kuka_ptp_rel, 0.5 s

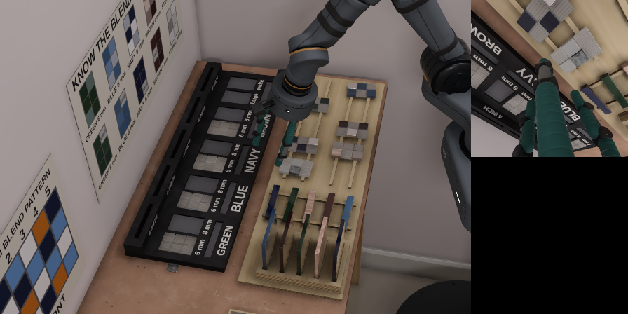R joints 58 -64 22 122 -23 27 119, 523 -128 80, 26 -8 -96, -92 27 -27, 70. Torso joints 748. Base. Camera 562 1156 1309, 3 -71 -70, -100 2 -6

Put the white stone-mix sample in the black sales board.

PTP_REL {A1 1.74, A2 -3.82, A3 -1.62, A4 7.17, A5 -3.48, A6 -5.34, A7 8.97}
